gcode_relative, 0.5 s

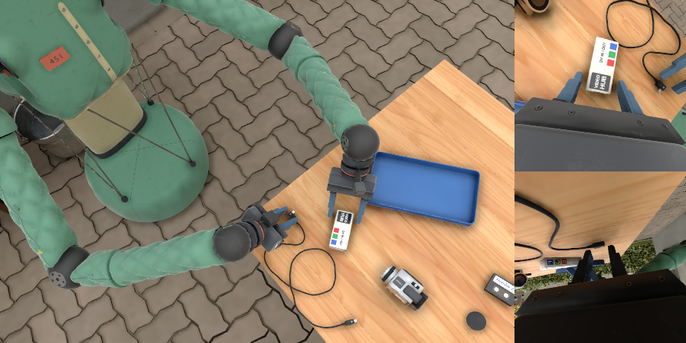R 818 77 26, 11 76 -64, -99 14 0, 29. L 928 174 31, 28 -56 -78, -89 -45 0, 62. Camera 1105 -159 1186, -34 22 -91, 73 67 -11

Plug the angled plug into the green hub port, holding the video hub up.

T1 G91 G1 X0.3 Y0.1 Z-6.5
T2 G91 G1 X0.5 Y-0.3 Z-11.1
